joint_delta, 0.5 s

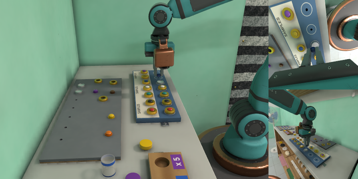R joints -3 -18 129 0 69 -97, 448 24 64, 0 0 -100, -98 -18 0, 15. Camera 401 948 414, 14 -90 -42, -99 -15 -2

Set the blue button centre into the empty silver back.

R506494514498493495495
